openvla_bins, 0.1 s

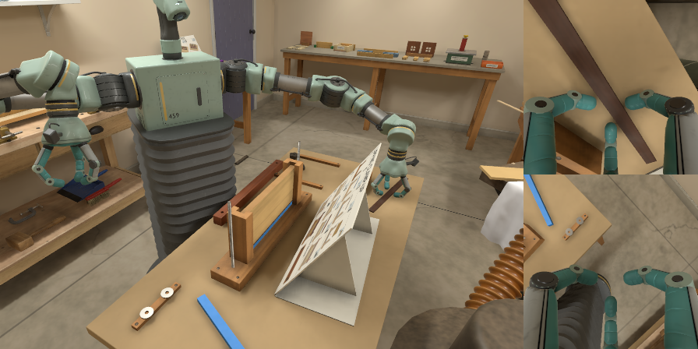R -419 22 728, 5 98 21, -96 -1 27, 40, tips 0 -28 132, 24 14 133, -24 14 133. L 460 69 1185, 0 86 50, 74 34 -58, 44, tips 0 30 132, 26 -15 132, -25 -15 132. Base. Camera 651, 0 -87 -50

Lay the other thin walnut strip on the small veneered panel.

128 128 128 128 128 128 72 128 128 128 128 128 128 128 128 128 128 128 128 128 128 128 72 128 128 128 126 130 127 130 129 127 128 128 128
